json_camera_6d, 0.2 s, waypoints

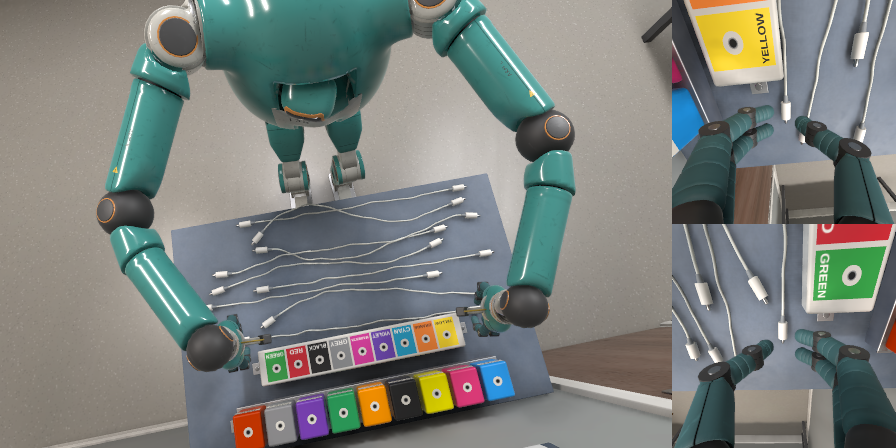R -208 255 885, -3 24 97, 19 95 -23, 23, tips 0 -20 146, 12 20 147, -12 20 147. L 318 191 907, 3 24 97, -4 -97 24, 23, tips 0 21 145, 12 -19 146, -12 -19 146. Base. Camera 992, 0 -26 -97
{"right": {"position": [-0.208, 0.255, 0.885], "rotation": [0.982, -0.176, 0.072, 0.188, 0.954, -0.231], "gripper": 0.023, "thumb": [0.000, -0.020, 0.146], "index": [0.012, 0.020, 0.147], "middle": [-0.012, 0.020, 0.147]}, "left": {"position": [0.318, 0.191, 0.907], "rotation": [-0.999, 0.040, 0.017, -0.035, -0.971, 0.237], "gripper": 0.023, "thumb": [0.000, 0.021, 0.145], "index": [0.012, -0.019, 0.146], "middle": [-0.012, -0.019, 0.146]}, "base": [0.000, 0.000, 0.000]}

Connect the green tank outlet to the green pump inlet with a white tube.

{"right": {"position": [-0.205, 0.260, 0.908], "rotation": [0.976, -0.201, 0.078, 0.214, 0.949, -0.230], "gripper": 0.023, "thumb": [0.000, -0.021, 0.146], "index": [0.012, 0.020, 0.147], "middle": [-0.012, 0.020, 0.147]}, "left": {"position": [0.318, 0.194, 0.927], "rotation": [-0.999, 0.026, 0.021, -0.021, -0.974, 0.228], "gripper": 0.023, "thumb": [0.000, 0.021, 0.145], "index": [0.012, -0.019, 0.146], "middle": [-0.012, -0.019, 0.146]}, "base": [0.000, 0.000, 0.000]}
